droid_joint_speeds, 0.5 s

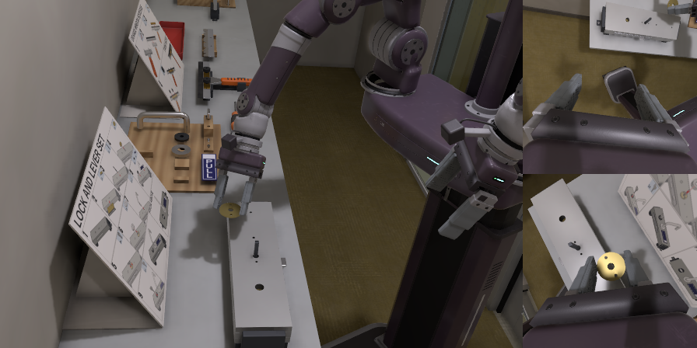R joints 7 12 81 59 85 26 50, 497 -142 145, 42 39 -82, 69 -72 2, 48. L joints 28 1 5 129 29 45 100, 346 254 381, 22 -28 -94, -52 -84 13, 94. Torso joints 871. Base. Camera 971 681 879, -46 -69 -56, -86 50 8

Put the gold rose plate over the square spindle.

[-0.53, -0.09, 0.13, -0.03, 0.53, -0.24, -0.06, 0.59, 0.00, 0.01, 0.01, 0.00, 0.01, -0.02, -0.01, 0.00, 0.007, 0.000, 0.000, 0.000]
